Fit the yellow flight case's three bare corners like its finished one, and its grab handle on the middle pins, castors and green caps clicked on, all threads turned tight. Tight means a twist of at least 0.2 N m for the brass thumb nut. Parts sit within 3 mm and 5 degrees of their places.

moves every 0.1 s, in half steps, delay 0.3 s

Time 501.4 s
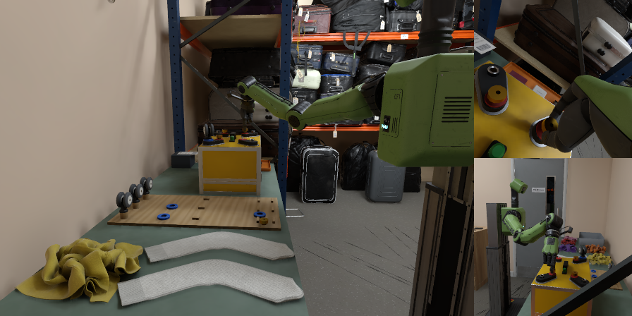C512 R510539603500600499506501600011t515529624i515564625m507545562r490543556e563520537

R500504500
R500504500
R502504500500502500500
hold
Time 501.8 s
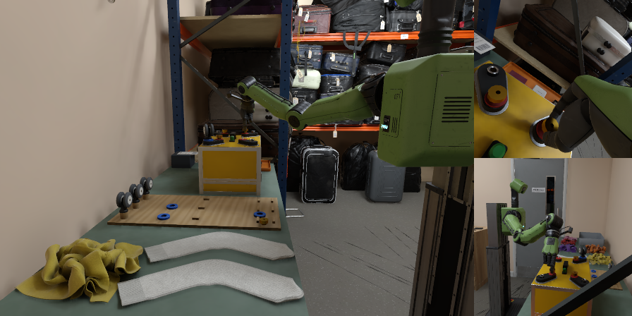C512 R510539603500600499507501600011t514529624i515564625m507545562r490543556e563520537

R500502500t503520494
hold
hold
Rt502510497i502490497
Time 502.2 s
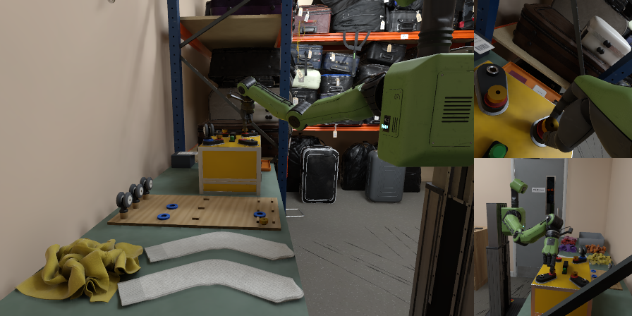C512 R510539603500600500508500600011t514529624i515564625m507545562r490543556e563520537

Rt499500500i500500501
Rt500499500i500501500
Rt500498500i500502500
R500502500t500498500i500502499
Rt500498500
hold
Ri500501500m500499502r500499502
R494498499502498502500t501500500i500501500m500498507r500499505
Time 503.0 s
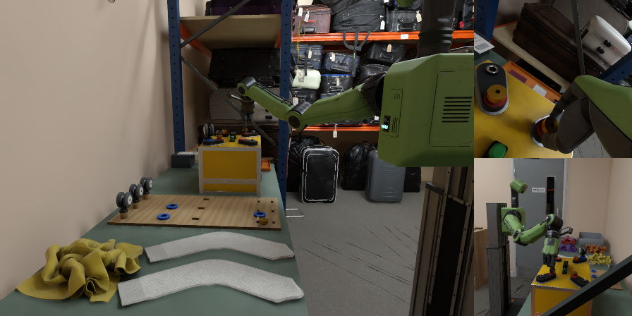C512 R510540603500600499508501600015t514526624i515567625m507545562r490543556e563520537

R482496499501494504500m500498507r500498507
R479496491m500499507r500498506
R487500480m500500505r500499505
R501500480500504498500m500501503
R514498490501506496500m500501502
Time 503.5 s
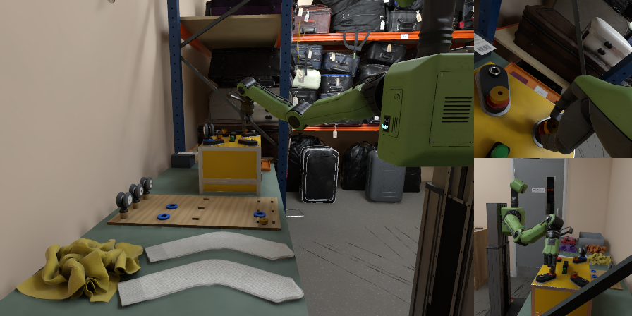C512 R508539603498600500505500600016t515525624i515569625m507543569r490541562e562520536

R523500497499506494500
R527500496499506494500
R530498490499508494500i499493499
R528498486499508494500i499490499
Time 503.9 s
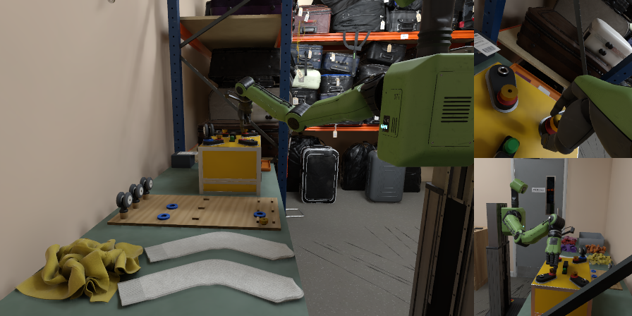C512 R507539600499600500507500600018t515525624i516573626m507544573r490540565e562522536

R520500503i500489499
R505500535500498502500i501492499
R494500544499492506500i500497499
R486500524501492506500i500502500
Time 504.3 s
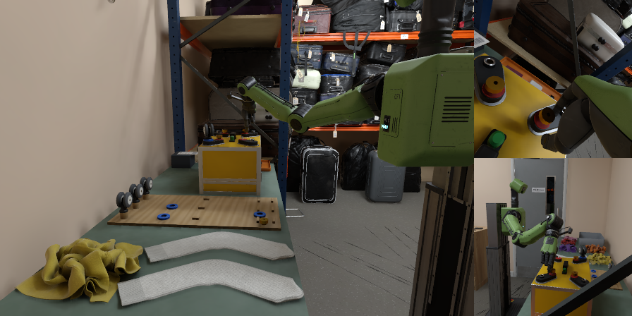C512 R513539599504600500512500599018t515525624i514572626m507544574r490540565e565523537

R479498505501494506500i500504501
R475498503501494506500
R473500506501494506500t505505500
R472502510501492508500t507507500i500501500
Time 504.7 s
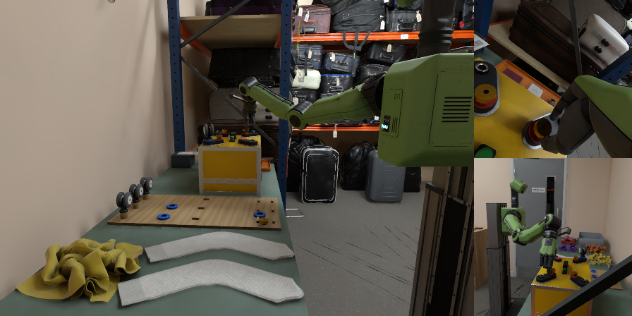C512 R513539605501600499508501600018t512522624i515565625m507544574r490540565e564520537

R478502497501496504500t506510500
R495500467500504498500t504510499
R508500457501508494500t500503500r500500501
R516500472501508494500t498498500
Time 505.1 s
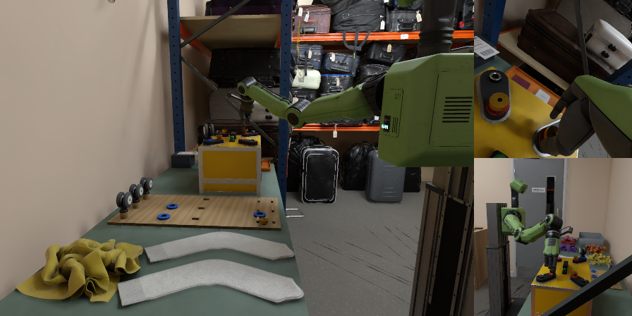C512 R507539606496600500503501600022t514519625i515568626m507544574r490540565e561518536

R522500491499506494500
R527500496497506493500i499496499
R529498492499508494500t499499500i499493499
R530498486499508494500i499490499
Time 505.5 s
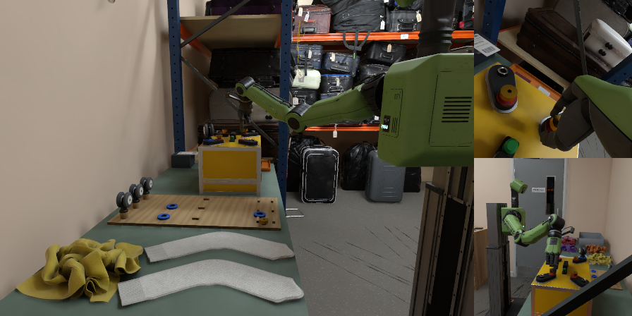C512 R507539600499600501507499600016t517527625i516573626m507544574r490540566e562522536

R520498503i500490499
R505500535500496502500i501492499
R494502544499492506500i500499500
R486500524501494506500i500503500
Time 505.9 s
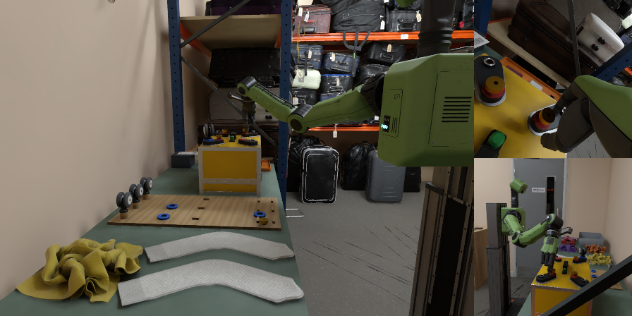C512 R514539599504600500513500599016t515525625i514569626m507544574r490540566e565522537

R479498505501494506500
R473498502501494506500
R471500506501494508500t505505499
R472502510501492508500t507508499
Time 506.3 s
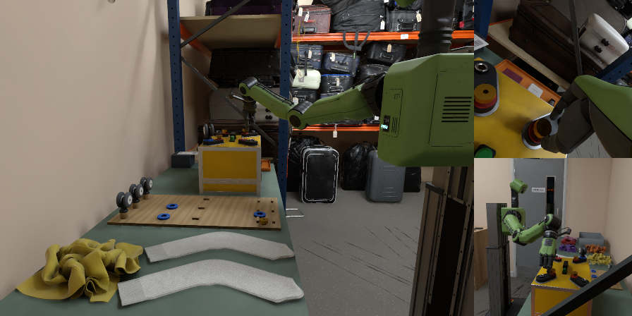C512 R513539605501600499509501600018t512522625i515566625m507544574r490540566e564520537

R480502495501496504500t506510499
R495500465501504496500t504510498
R508500457501508494500t500503499
R516498474501508494500t498498500
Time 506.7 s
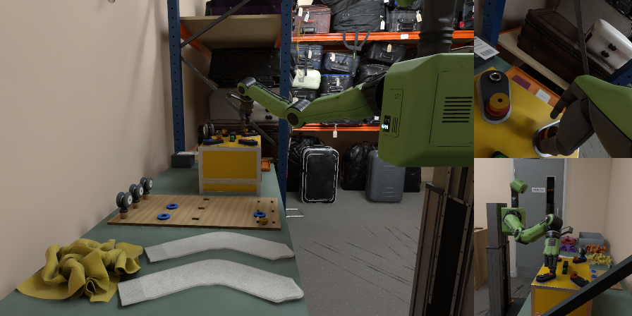C512 R507539606496600499503501600021t514520625i515568625m507544574r490540566e561518536

R522498491499506494500
R527500496497506493500t498497501
R530498490499508494500i499493499
R528498486499508492500i500491499
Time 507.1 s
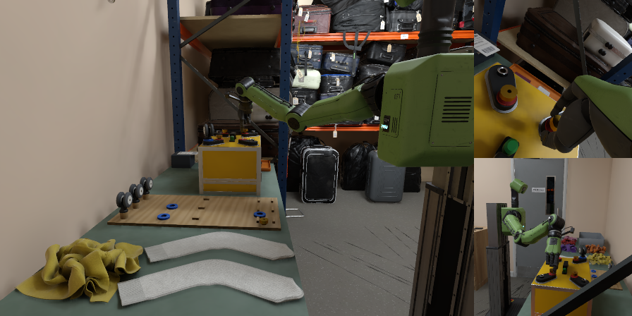C512 R507539600499600501507499600015t517528623i515572626m507544574r490540566e562522536

R522500487499506494500i500490499
Ri501492499
Ri500498500
R502500500i500502500
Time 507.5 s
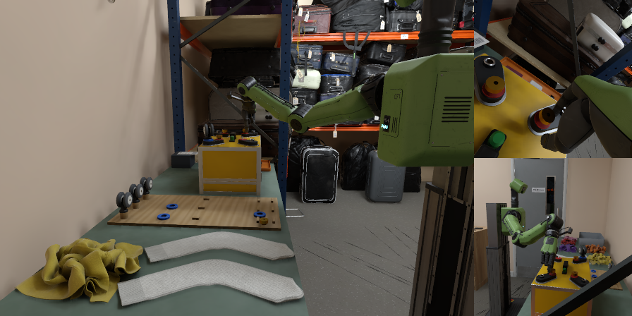C512 R514539599504600500512500599018t515525624i514572626m507544574r490540566e565523537

R502498498500500500500i500503500
hold
R500500500
R498500516500498502500
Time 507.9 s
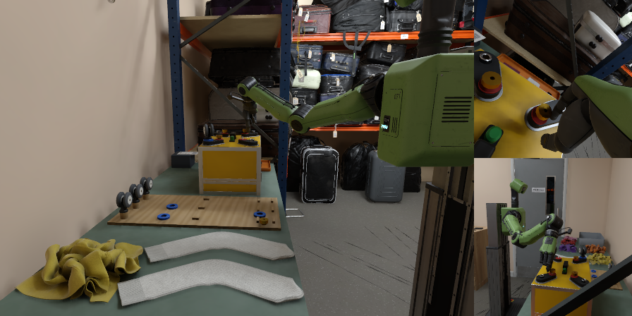C512 R515540598505600499513500599015t515525624i515566625m507544574r490540566e565523537

R494500542499494506500
R490500543501492508500
R485500522501492506500
R479500507501492506500
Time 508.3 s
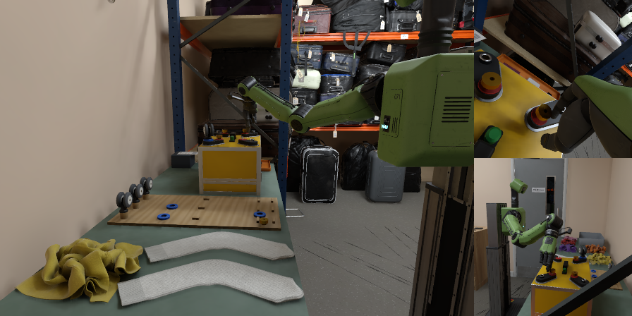C512 R514539599505600499513500599016t515525624i515568625m507544574r490540566e565523537

R475500504501494506500t503503500
R473500506503494507500t506505499
R470500510503492508500t507508499
R479502495501496504500t506511499
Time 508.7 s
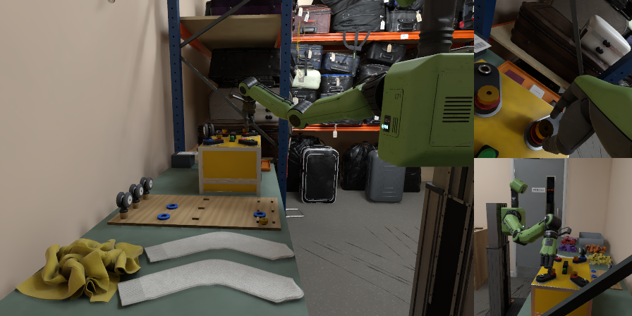C512 R512539605500600499507501600020t511521625i515568625m507544574r490540566e563519537

R495502465501504496500t503510499
R508500457499508494500t500502500
R516498474499508494500t498498500
R522498491499506494500
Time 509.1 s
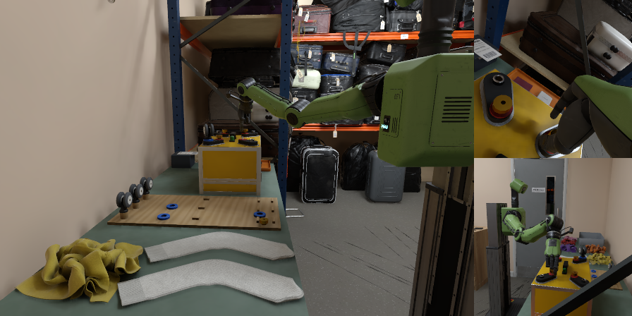C512 R506540605496600500503500600016t517525624i515568625m507544574r490540566e561518536

R527500496499508494500
R531498492499508494500t499499500i499493499
R530498486499508492500i500491499
R518498501499504496500i500490499
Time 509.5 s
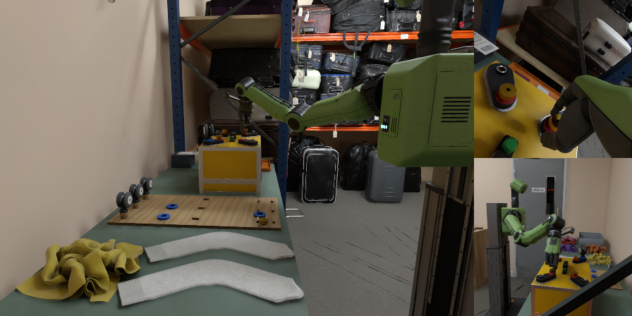C512 R508540600500600500508500600018t516526624i516574626m507544574r490540566e563522536

R503500535499496504500
R494502544499492506500i500498500
R486500524501494506500i500502500
R479498507501494506500i500503500
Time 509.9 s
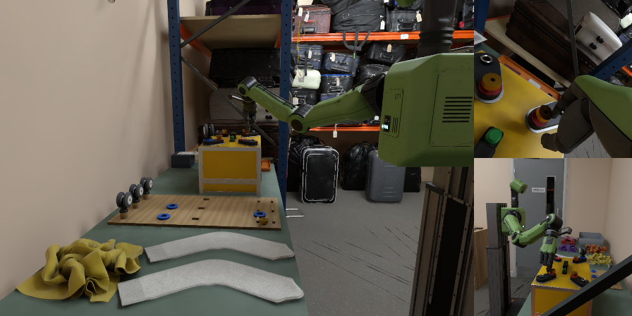C512 R514539599504600500512500599015t515525624i515568625m507544574r490540566e565523537

R475500504501494506500
R473500506501492506500t506505500
R472500510501492508500t507508500
R479502495501496504500t506510499
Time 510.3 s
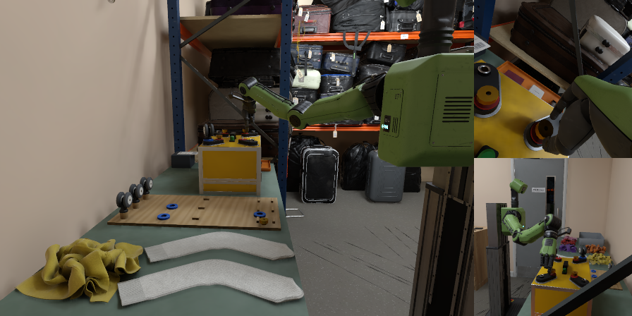C512 R512539605500600500507500600020t511521624i515567625m507544574r490540566e563519537

R493502465500504498500t503510499
R508500457501508494500t500503499
R518498474501508494500t498498500
R521498493499506494500
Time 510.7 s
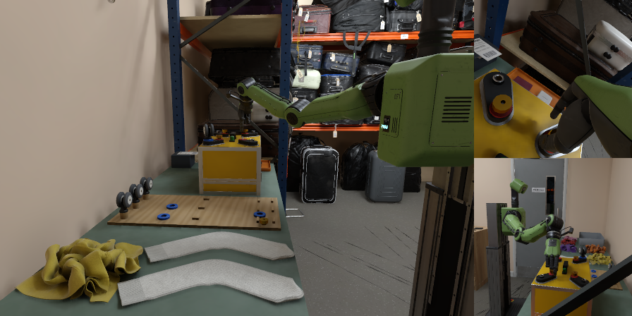C512 R506540605496600500503500600016t517525625i515568625m507544574r490540566e561518536

R527500496497508493500
R531498492497508493500i499493499
R530498488499508492500i500491499
R518498501501504496500i500490499
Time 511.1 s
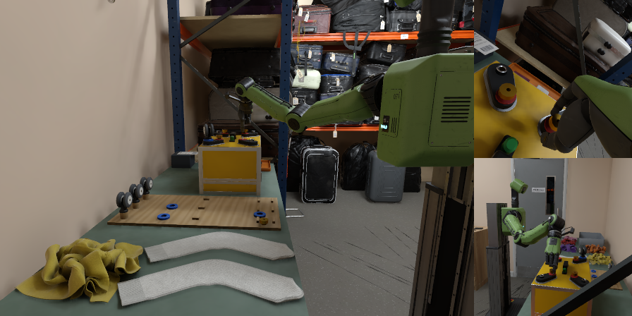C512 R508540600500600501508499600018t516526624i516574626m507544574r490540566e563522536

R503500533500498502500
R494502544499492506500i500499500
R486500526501492506500i500502500
R479498507501494506500i500503500
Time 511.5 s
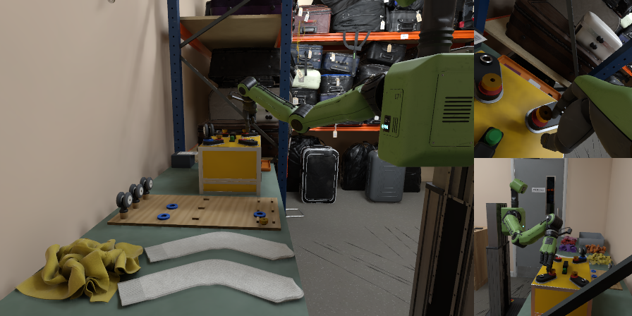C512 R514539599504600500513499599015t515525624i515568625m507544574r490540566e565523537

R475500503501494506500
R473502506501494506500t505505500
R472502510501492508500t506508500
R478500497501496504500t506510499
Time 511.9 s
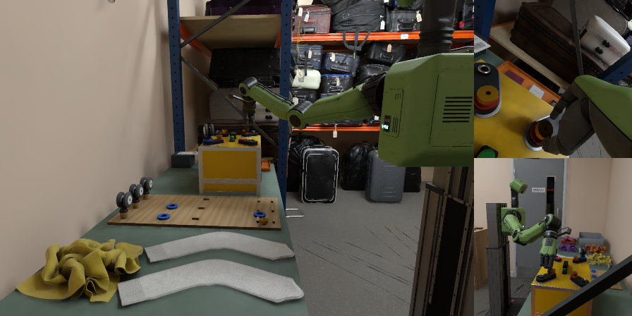C512 R511539605499600499507501600021t511520624i515568625m507544574r490540566e563519537

R493500467500504498500t503510499
R508500457501508494500t500503499
R516498472501508494500t498498500
R522498491499506494500
